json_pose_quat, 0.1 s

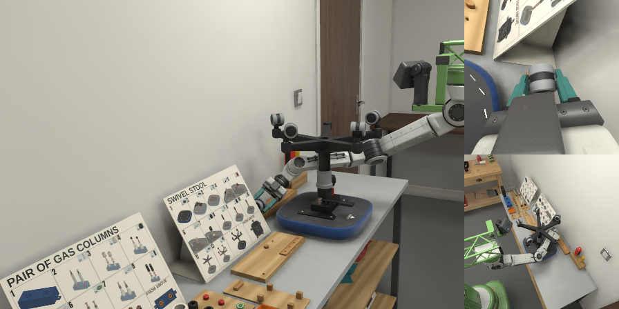R 1019 335 74, 34 79 -51, 83 1 56, 55. Base. Camera 181 1740 729, 55 -80 -25, -83 -55 -6
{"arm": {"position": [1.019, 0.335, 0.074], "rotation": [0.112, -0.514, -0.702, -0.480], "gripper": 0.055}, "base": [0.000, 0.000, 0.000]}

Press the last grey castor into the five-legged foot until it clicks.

{"arm": {"position": [1.019, 0.335, 0.078], "gripper": 0.045}}
